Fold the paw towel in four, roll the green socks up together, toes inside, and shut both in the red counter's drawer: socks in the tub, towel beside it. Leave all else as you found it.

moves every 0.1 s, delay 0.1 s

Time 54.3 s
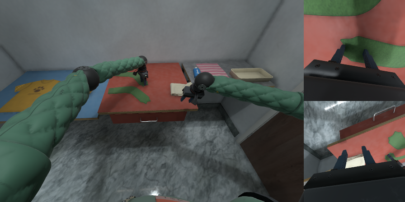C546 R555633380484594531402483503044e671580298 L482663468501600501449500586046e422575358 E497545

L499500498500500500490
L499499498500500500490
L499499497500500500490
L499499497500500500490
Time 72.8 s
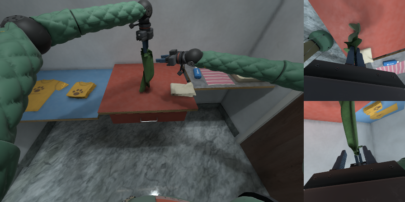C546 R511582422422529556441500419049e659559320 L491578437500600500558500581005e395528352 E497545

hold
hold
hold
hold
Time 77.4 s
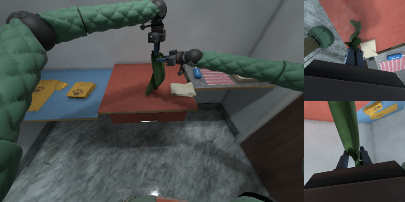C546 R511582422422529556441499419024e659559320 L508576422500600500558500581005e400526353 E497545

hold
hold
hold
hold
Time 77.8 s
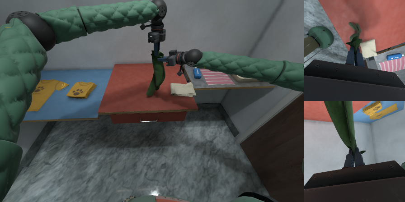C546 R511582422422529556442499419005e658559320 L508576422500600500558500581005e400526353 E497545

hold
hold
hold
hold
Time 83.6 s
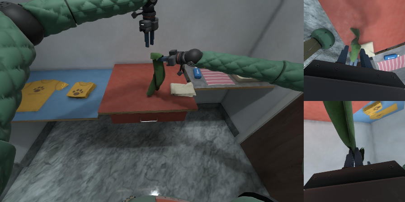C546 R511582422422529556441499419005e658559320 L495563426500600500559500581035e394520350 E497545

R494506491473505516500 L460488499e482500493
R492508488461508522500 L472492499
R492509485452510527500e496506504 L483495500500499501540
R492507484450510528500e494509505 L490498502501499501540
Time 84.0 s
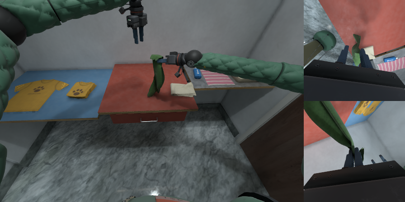C546 R510585419419531550441451436005e659561320 L482559427501600500559499581035e384519346 E497545

R491505485449510527500e494511505 L492501505502499500540
R490503485448510526500e492514506 L491504507504498500534
R490501486448511525500e493514505 L491506508506497500500
R491501486449511524500e494514504 L491506508507497499500
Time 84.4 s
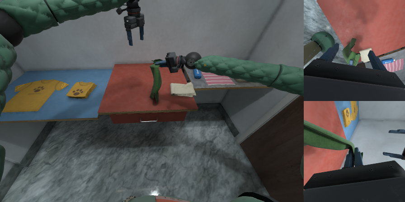C546 R507588414413531539466406498005e658563320 L478560430500600504557497582090e381519345 E497545

R491500487448511524500e494515504 L492506507506498499500
R492498488448510524500e495516503 L492507507506498499500
R493496490447510523500e494514504 L494507507507498499500
R494495491448510522500 L494507507507498499500
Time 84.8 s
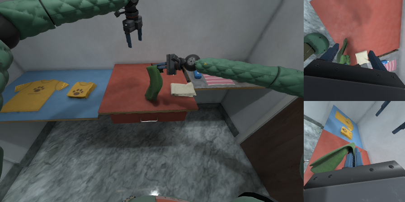C546 R504588409409526532503426567004e658564320 L476563433501599513554488584090e379520344 E497545

R494495492447509521500 L494507507507498499500
R494495493446509522500 L493508506507498499500
R494494495447509521500 L494508506508498498500
R495493496446508521500 L495508506508498498500
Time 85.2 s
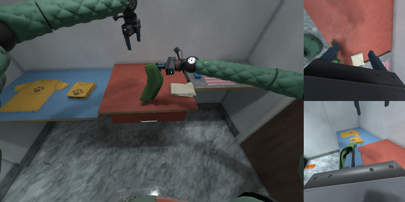C546 R502586407405518527527498596004e658566320 L473567437502597523551479583090e375522343 E497545

R496492497447507520500 L496508505508498498500
R498493498445507521500e495506504 L496509505508499498500
R498493500445507521500 L497509504508499497500
R499494501445506521500 L498509503509500496500
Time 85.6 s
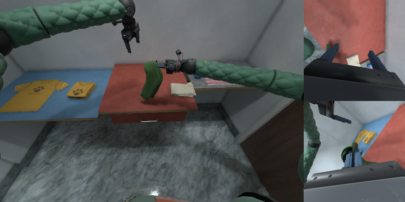C546 R501584407404509526525571565004e658568320 L472571440504594534549469581090e371525341 E497545

R499494503446505521500 L499509501509500496500
R500495504446505520500 L500510500509500496500e495512499
R500495505445505521500 L502510499509500496500
R501496506446504521500 L503509498509501495500
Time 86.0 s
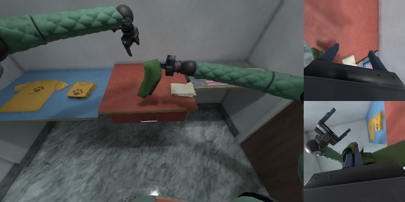C546 R501582409405502530500600493004e658569320 L473576441509589545546456577090e366529339 E497545

R501497506446503522500 L504509497509501495500
R502498507447503522500 L504509496509502494500
R502499508447503522500 L506509494508502494500
R503501509446503523500e495501505 L506509492508503494500
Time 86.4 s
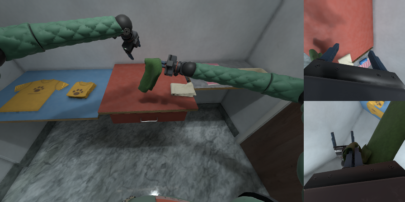C546 R502582412407496535470563428004e657571320 L475580440517581556544443570090e362534337 E497545

R503502509446503523500 L508508490507503494500
R504504509446503524500 L508508489507503494500
R504505509447502525500 L509506489507503495500
R504506509448502525500 L509507488506503495500
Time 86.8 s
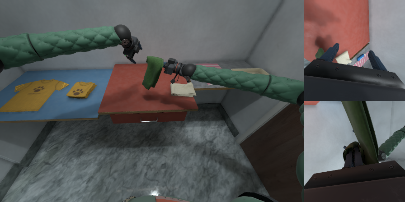C546 R504584416410494543458484410004e657572320 L478584436525574562541434562090e357540334 E497545

R504506509447503526500 L510506487505504495500
R503508507448503526500 L509507486505504494500
R501509505451502526500e493511504 L509506486505504495500
R500508504456502523500e493511504 L508505487504503496500
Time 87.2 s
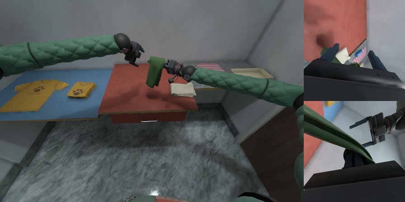C546 R507587420414495550476416451004e657577319 L482587432534567566539426555090e354546332 E497545

R500506503461503521500e494508504 L508504488503503496500
R501508503460503522500e495496507 L509504487503503496500
R503509505458504523500e495487509 L509504487503503496500
R503511506454505525500e495494507 L509505485503503496500
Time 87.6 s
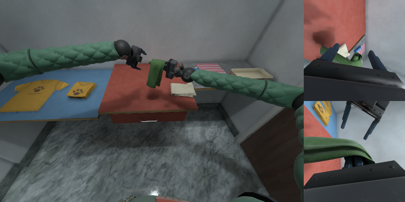C546 R508591423417498555507400507004e656578319 L486589427540562568538422550090e352550331 E497545

R503514504452505527500e494500506 L509505484503503496500
R502515503451505529500e494502506 L510506483503504496500
R503514503451506529500e495502505 L511505483503504495500
R502516501450507530500 L511506482503504496500
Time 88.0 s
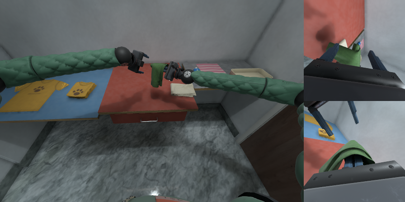C546 R510598426420505560544437564004e657574321 L490592421547557568535418544090e351555330 E497545

R502516500451507529500e494496507 L511505482502504496500
R501514499456507526500e494489509 L510504484502504496500
R501510500465506521500e494488509 L510505485
R500507499477504514500e495493507 L506504489501502498500
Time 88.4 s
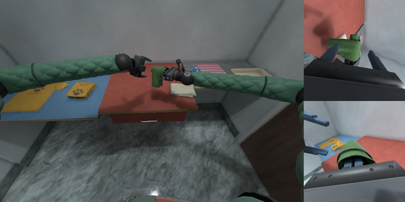C546 R511605426423513562563508577004e656571322 L495595414553552567533414540090e349561328 E497545

R500502499489502506500e494499506 L503501494
hold
hold
hold
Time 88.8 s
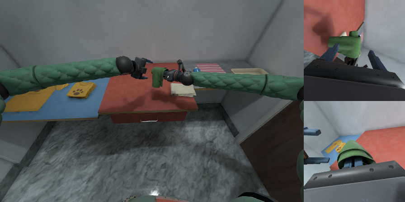C546 R511606426423515562564524573004e656568323 L496596412555551567532414540090e349563328 E497545

hold
hold
R499498499
hold
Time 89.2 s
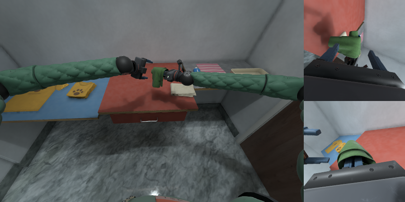C546 R511606426423515562564524573004e656568323 L496596413555551567532414540090e349563328 E497545

R499497499
hold
hold
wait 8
R499498499491502508500e495505504 L503502504
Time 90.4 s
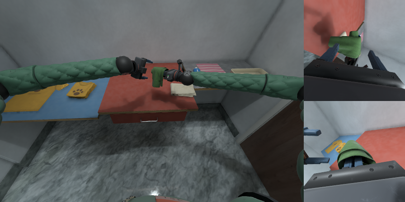C546 R511606426423515562564524573004e656568323 L496596413555551567532414540090e349563328 E497545

R499498499481504515500e494504505 L507506510
R500499499476505519500 L513512518
R500499499476505519500e496514501 L517516525501499500500
R500499499476505519500 L519518528
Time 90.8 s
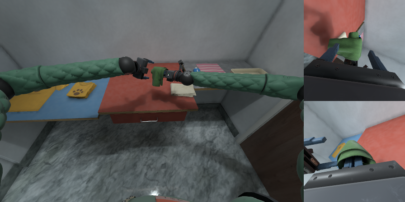C546 R511606426423515562560549563004e656568323 L500599417555551566532414540090e353565331 E497545

R499497499477504518500 L520518527
R499498498477504518500 L519518527e530511519
R499497498478504517500 L518516526e529508518
R498497498486503512500 L514513521
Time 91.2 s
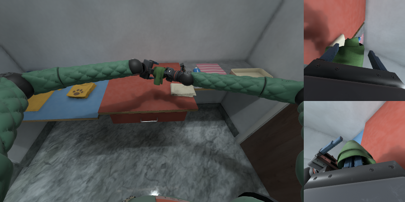C546 R511606426423515562546580538004e656572321 L508607428554551567532414539090e364570338 E497545

L509509513
R498498498499500501500 L504504506
hold
hold
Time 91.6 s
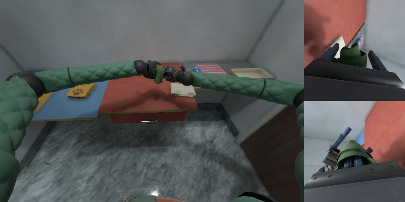C546 R511606426423515562538589526004e656574321 L513612435554551567532414539090e370572341 E497545

R499498499 L499498498501500499460
L499498498501500500460
L499499498500500500460
L499498499500500500490
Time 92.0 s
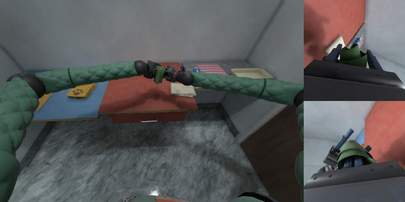C546 R511606426423515562538589526004e656574321 L513612435554550568532413539062e370572341 E497545

L499499499500500500490
L499498499500500500490
L499498498500500500490
L499498498500500500490
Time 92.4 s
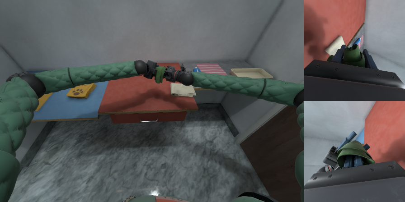C546 R511606426423515562538589526004e656574321 L513611436554550568532413539051e370572341 E497545

L500499498500500500490
L500499499500500500490
L499499499500500500490
L500498498500500500490
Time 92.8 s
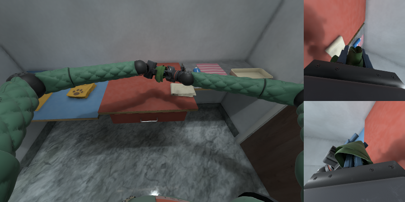C546 R511606426423515562538589526004e656574321 L513612436554550568532414539035e370572341 E497545

L500498498500500500490
L500498497500500499490
L500498498500500500490
L501498498500500500490
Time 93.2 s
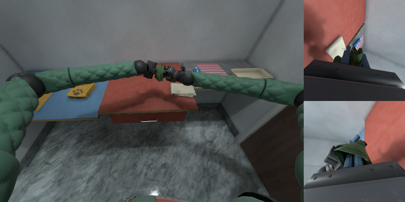C546 R512606426423515562538589526004e656574321 L512612436554550567532413539023e370572341 E497545

L501497498500500500490
L501497497500500500490
L501497497501500500490
R497500499 L501497497501500500491
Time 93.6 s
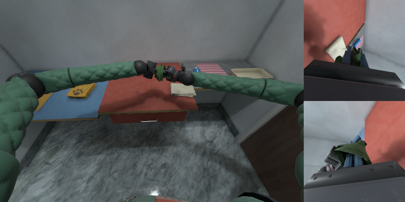C546 R512606426423514562537589526004e656574320 L512612436554550567532414539018e370572341 E497545

L501497498500500500491
L501497498500500500491
hold
hold
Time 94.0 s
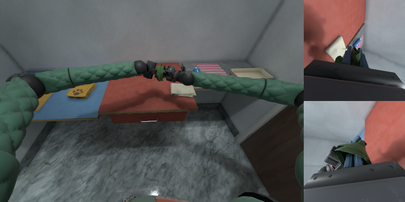C546 R512606426423514562537589526004e656574320 L512612436554550568532413539018e370572341 E497545

hold
R497499499500500499510
R497499499500500499509
hold
hold
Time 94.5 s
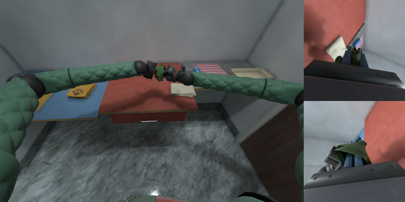C546 R512606426423515562538589526011e656574321 L512612436554550568532413539017e370573341 E497545

hold
R500498497502500499500
R505497493504499497500
R511496488507498494500
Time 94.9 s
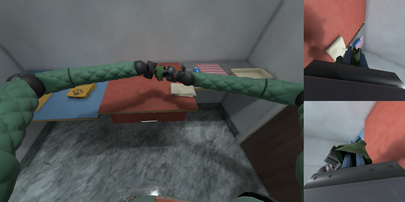C546 R512606425423515562539588527012e657574320 L512612435554550568532413539017e370572341 E497545

R517495483509498492500
R520495481511498491500
R522494480512498491500
R521494481511497491500
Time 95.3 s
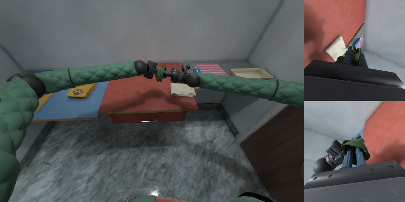C546 R520604419423515562548578540013e662571315 L513611435554550568532413539015e370572341 E497545

R520494482511497491500
R519494484510498492500
R515495486508498494500
R509495490506499496500
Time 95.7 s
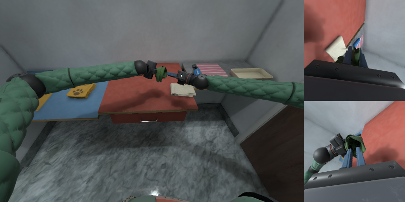C546 R528603412423515562555566552013e669568306 L512612436554550568532413539015e370572341 E497545

hold
hold
hold
hold
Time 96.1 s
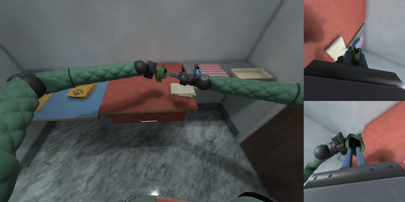C546 R530602411423515562556562554013e671567303 L512612436554550568532413539015e370572341 E497545

R497499497501499499527 L499498497
R490505490507494494500 L494498493499498500500
R480512481514488487500 L486500486498495501500
R469523470523482479500 L474502477496491501500
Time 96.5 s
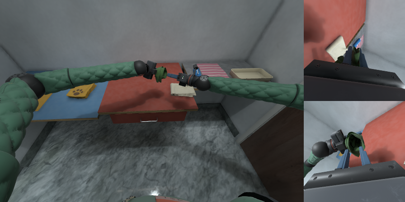C546 R527604409421515559556556561040e671568303 L511612434553551568531414540015e369573341 E497545

R462531460530476474500 L465503468494487502500
R462540454535472471500 L460504462492485502500e477503484
R466542453536470472500 L460505461492485502500e479499485
R472545454537469472500 L460506461492485502500
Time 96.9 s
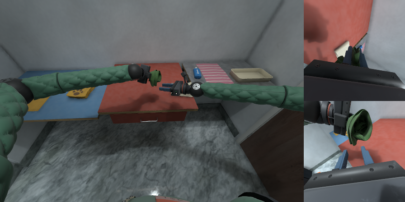C546 R514618393412526539541503591040e667570308 L497613422539558572525418552015e360574335 E497545

R477548454537469473500 L460506461492485503500
R482550457537468473500 L460505461492485503500
R486551459538467474500e480505522 L459505461492485502500
R491551464538466475500e479502523 L459505461492485502500
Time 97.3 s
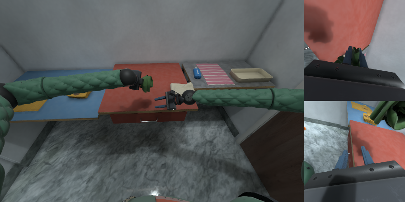C546 R505639376413546518489448585040e662573315 L481616407522566572515425564015e350574327 E497545

R495552466539465475500 L458505460492484502500
R499549472539464475500 L460504459492484503500
R503547477539464475500e477500523 L462505461492485502500e484497484
R505542484538465476500e476497524 L471504470494489502500
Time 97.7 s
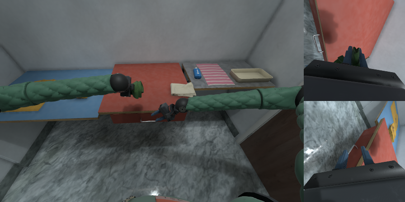C546 R504660364427568509436428528040e656573323 L464618391505573568503432573015e342574319 E497545

R506540488538464476500 L480502480496492501500
R507535494538464477500 L490501489497496501500
R506530498538464476500
R505523503538465476500e474499522
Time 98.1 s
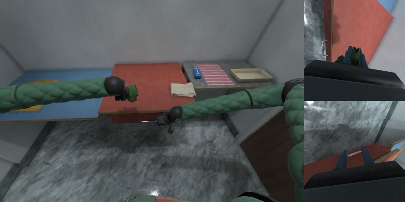C546 R506676360447583518420459456040e648574331 L457619384498577564497436576015e338573315 E497545

R503517506538465476500e472497523
R499510509539466476500e470497523
R496504510540467477500e469498522
R491496510541468476500e473506517
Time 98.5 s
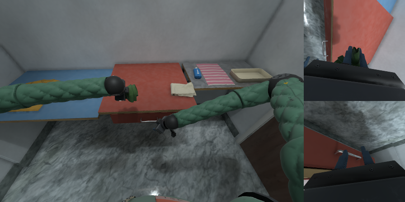C546 R507683363461582542450520415040e638574338 L457619384497577564497436577015e338572315 E497545

R489490509541470477500e479515510
R488486506535476481500e488522502
R490488503527483486500e493519500
R495491501515492493500
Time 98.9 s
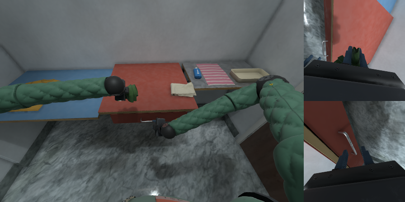C546 R503679367463565566497570429040e631578343 L457619384498577564497436577015e338572315 E497545

R498496500
hold
hold
R501499499
hold
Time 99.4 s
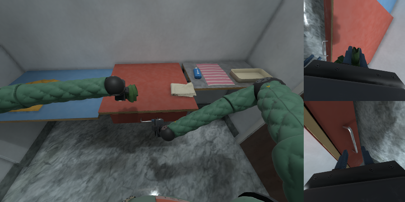C546 R502678367462561570503576435040e629581343 L457619384497577564497436577015e338572315 E497545

R502499499 L501499499
R503499500 L502499499
hold
R501499499
hold
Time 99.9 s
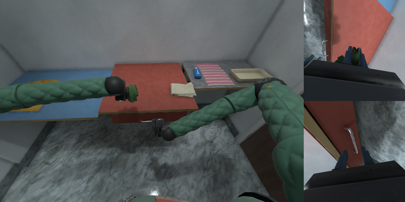C546 R502679368462561570502576435040e630581342 L458620384497577564497436577015e338573315 E497545

hold
R497503504
R494507510
R489514517
R486518522500500499500e478509510
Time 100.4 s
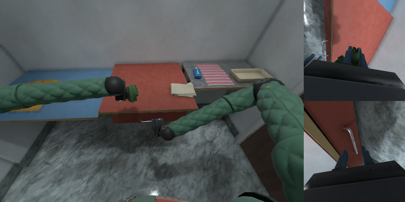C546 R501680370462561570502576435040e629582343 L458620384497577564497436577015e338573315 E497545

R486519522e476510510
R489515519e481507508
R492512515e485508505
R494508512e488506504
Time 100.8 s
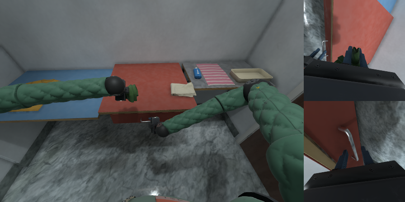C546 R496688378463561570503576435040e621585346 L458620384497577564497436577015e338573315 E497545

R497504505e491504503
R499501502e494502502
R499501502500500500460e496501502
Re496501502
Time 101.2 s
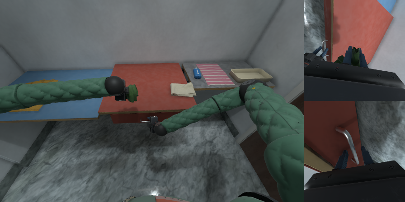C546 R494690382463561570503576436040e619587347 L457619384497577564497436577015e338573315 E497545

hold
hold
hold
hold
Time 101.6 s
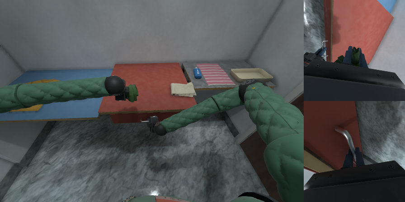C546 R494690382463561570503576435010e619587347 L458619384498577564497436577015e338572315 E497545

hold
L501498499
hold
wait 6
R502497489
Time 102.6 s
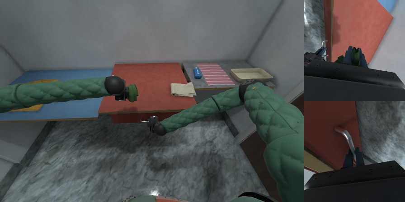C546 R494690382463561570503576435010e618587347 L458619384497577564497436577015e338572315 E497545

R503497478
R503497463e503509495
R504497454e502510495
R504497449e502513494
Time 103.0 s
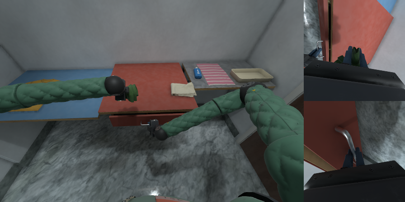C546 R495691371463561570503576436010e620589345 L458619384498577564497436577015e338572314 E497545

R504497449e502515493
R504497449
R504497450e512529481
R504497449
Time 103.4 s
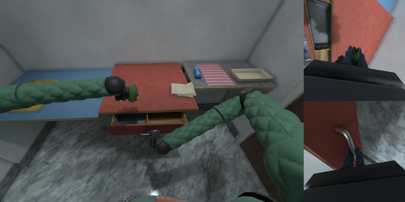C546 R495691352464561571503577436010e621596342 L458619384498577564497436577015e339572315 E497545

R505497448
R505497449e501520488
R505497449e499519490
R505497450e498520489
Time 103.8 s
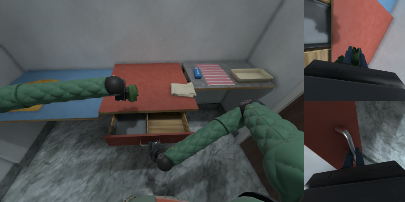C546 R496691332464561571503577436010e624608335 L458619384498577564497436577015e338573315 E497545

R505497450e504527481
R504497458e510528475
R504497469e509521479
R504497483
